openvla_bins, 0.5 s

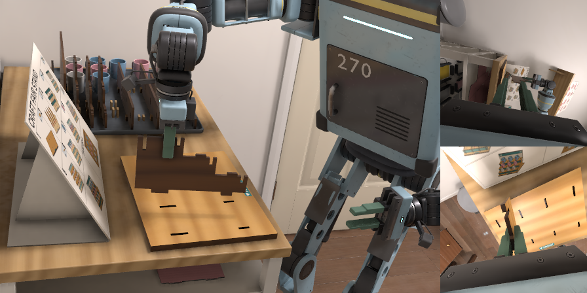R -104 7 1167, -12 88 46, -12 -47 87, 6. L 288 153 1246, -92 6 -38, 13 -88 -46, 24. Base. Camera 724, 12 -88 -46

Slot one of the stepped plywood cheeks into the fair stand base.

162 173 95 132 95 111 0 128 128 128 128 128 128 56 128 128 128
